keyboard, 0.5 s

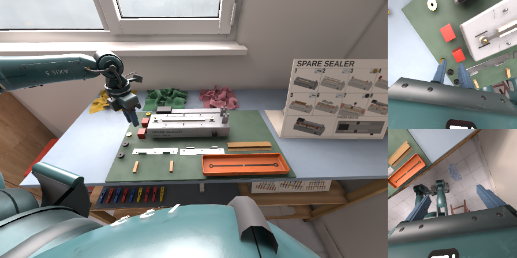R 419 133 106, -1 100 0, 95 1 -31, 110. L -231 349 393, 0 100 0, 78 0 -62, 28. Base. Head 18 45. Camera 438, 0 71 71, 100 0 0

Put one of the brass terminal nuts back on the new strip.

L> a31 f32 s4 q9
